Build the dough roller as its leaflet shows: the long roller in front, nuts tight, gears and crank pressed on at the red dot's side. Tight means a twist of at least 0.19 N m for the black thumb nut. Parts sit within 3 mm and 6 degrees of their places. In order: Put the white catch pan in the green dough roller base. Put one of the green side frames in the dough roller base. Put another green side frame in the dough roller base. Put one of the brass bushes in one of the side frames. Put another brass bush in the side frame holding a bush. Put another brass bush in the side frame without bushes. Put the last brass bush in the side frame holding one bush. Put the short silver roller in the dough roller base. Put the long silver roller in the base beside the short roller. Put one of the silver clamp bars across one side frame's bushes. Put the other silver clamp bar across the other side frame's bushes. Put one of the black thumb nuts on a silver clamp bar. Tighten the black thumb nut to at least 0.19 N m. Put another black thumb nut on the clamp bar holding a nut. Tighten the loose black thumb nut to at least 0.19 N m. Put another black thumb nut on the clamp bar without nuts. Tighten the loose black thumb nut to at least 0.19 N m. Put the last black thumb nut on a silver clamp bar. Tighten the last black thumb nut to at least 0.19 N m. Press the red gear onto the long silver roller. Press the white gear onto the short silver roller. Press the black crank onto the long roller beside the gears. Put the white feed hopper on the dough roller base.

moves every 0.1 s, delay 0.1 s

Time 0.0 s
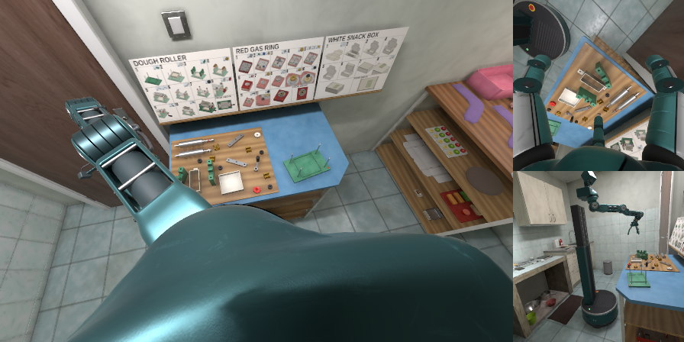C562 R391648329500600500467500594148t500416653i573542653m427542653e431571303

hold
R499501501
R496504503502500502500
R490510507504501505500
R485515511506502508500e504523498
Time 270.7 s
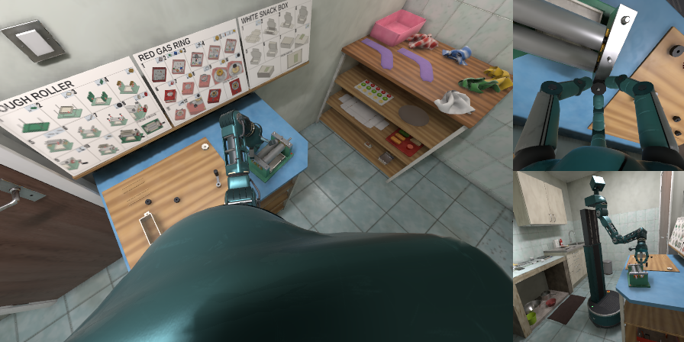C562 R493673368499600500424499435024t500480651i518510652m482510652e488630293

R501500500501448500500
R501500500501467500500t500501500
R501500500501487500500t500500501i501500500m499501500
hold
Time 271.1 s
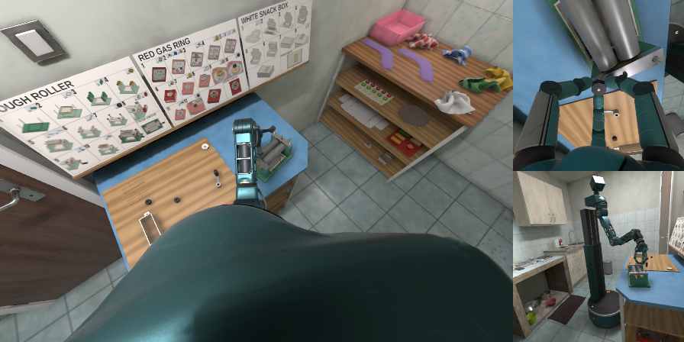C562 R493673368500600500481500402024t500480651i518510652m482510652e492634287

Rt500499502i499500501m502499501
Rt500503501i498499501m503498500
Ri497498500m504498500
Rt500502500i498499500m501499500
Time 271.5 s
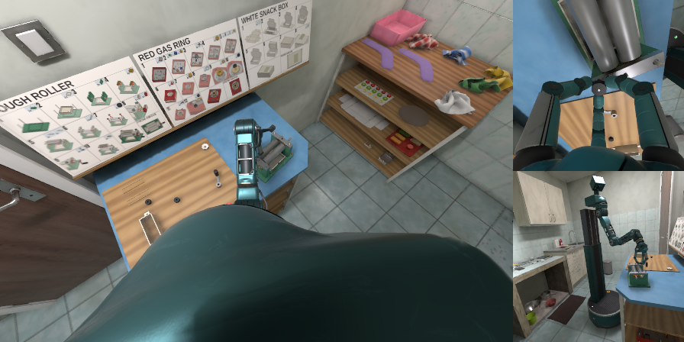C562 R493673368500600500483500401024t500480653i518510652m482510653e493634287

R500500500t500505497i493496496m508495496
Rt500510495i486492493m515491492
R500500500500503500500t500512494i485491491m517490490
R500500500500522500500t500512494i484491491m517490490
R500500500500542500500m518490490
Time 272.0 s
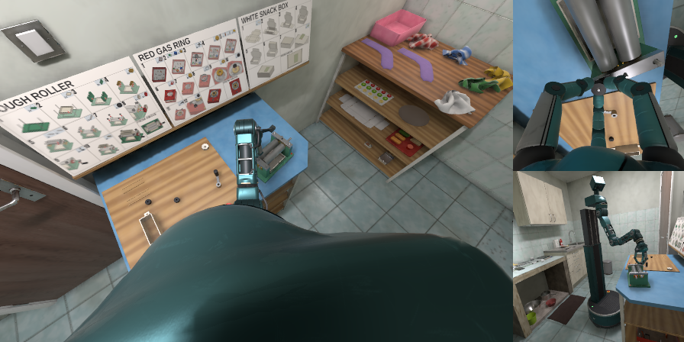C562 R493673368500600500482500402019t500483652i516509652m484509652e493634287

R500499500500553500500t500514493i483490490m519489489
R500499499499556500500t500516491i479488487m521488487
R499499499500557500500t500518490i477487485m524486484
R499499501500557499500t500519490i477487485m526485482
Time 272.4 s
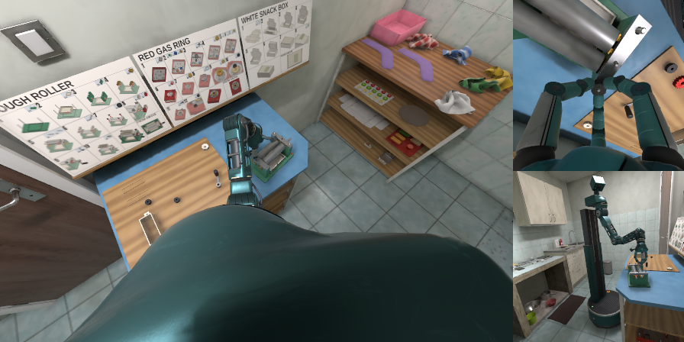C562 R493673367499600500425499434018t500484651i515508651m484509652e488631292

R501500501499557499500t500522488
R500500500499553500500i476486483m525485482
R500499499500535500500i474484482m524486483
R499499501500515500500t500519489m526484482
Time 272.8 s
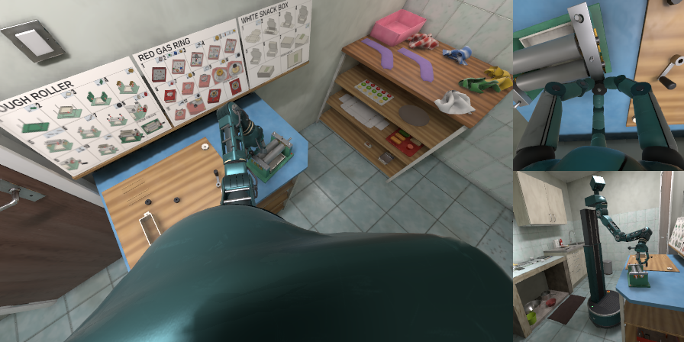C562 R493673367500600500400500505018t500484651i515509651m485509651e485622303

R500499501t500520488i474484482m527484481
hold
Rt500523487
hold
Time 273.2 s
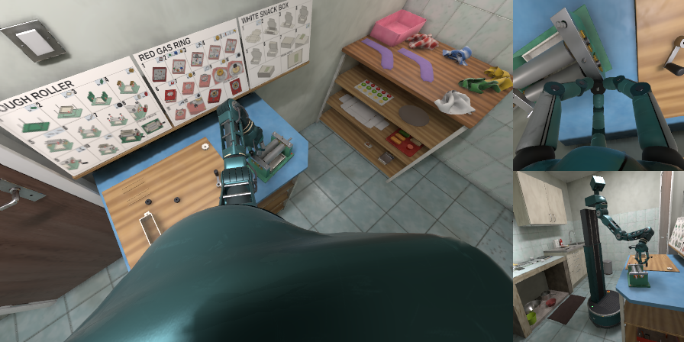C562 R493673368500600500402500517017t500483651i515508651m486508651e486620305

R502499500
hold
R502499500500502500500
hold
Ri475484482m525484482
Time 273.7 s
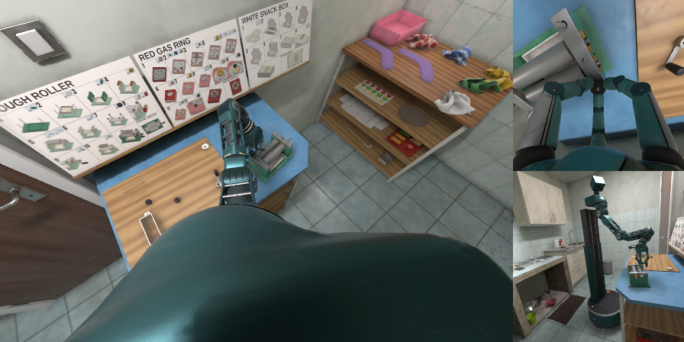C562 R493673368500600500402500518017t500483651i515508651m486508651e486620306

Rt500518491i481487488m520487488
Rt500506498i493495497m507495497
R501499500t500499500i501500500m499500500
Rt500499500
R501500500500500500500t500498499i501501499m499501499
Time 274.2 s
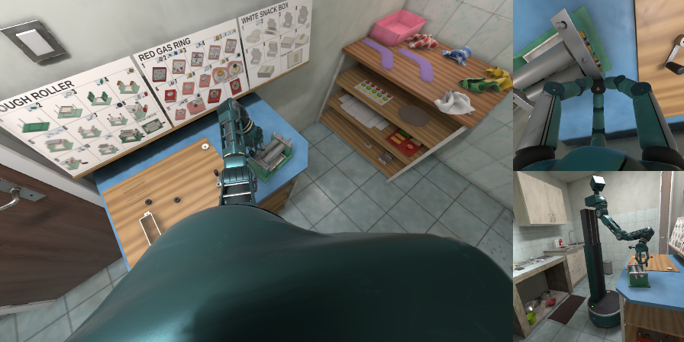C562 R493672368500600500402500519021t500481652i516509652m484509652e486620306

hold
Ri500500499m500500499
hold
R500500499500496501500
R500500500500478501500
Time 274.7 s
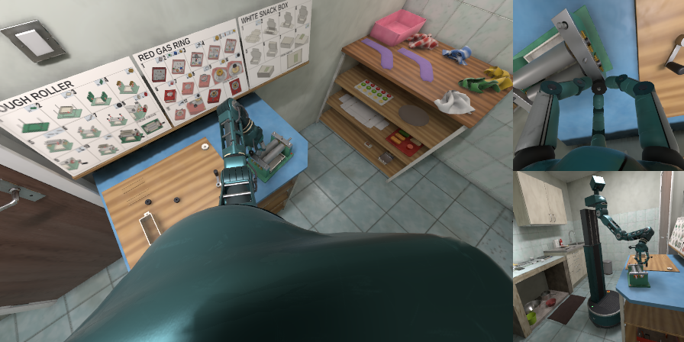C562 R493673368500600500402500518024t500480651i518510651m483510651e485620306

R500500500500458500500
R500500499500447500500
R500500499500445500500
R500500500501445500500
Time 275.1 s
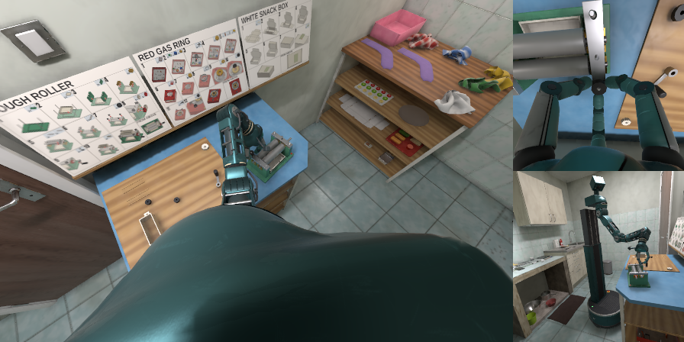C562 R493673368499600499405499470024t500479651i518510651m483510651e486626298

R500501500501445500500
R501501499501445500500
R501500500501448500500
R501500500501467500500
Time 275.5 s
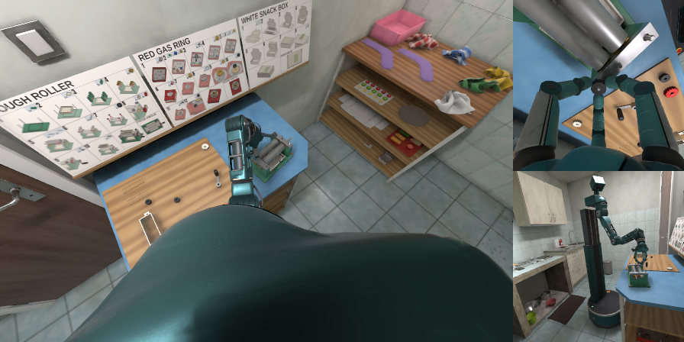C562 R493673368500600500453500412024t500479651i518510651m483510651e490633289

R501500500500487500500
hold
R500500500t500500501i501500501m497501501
Rt500502501i499499501
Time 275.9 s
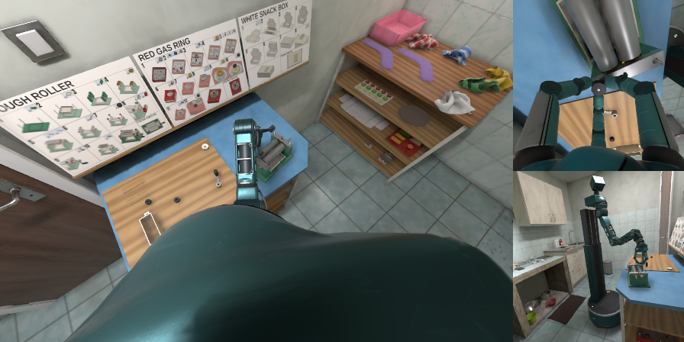C562 R493673368500600500482500402024t500479651i518510651m482510651e492634287

R500499499i498499501
Rt500504501i497498501
Ri497498500
Rt500504498i495497497m505497498
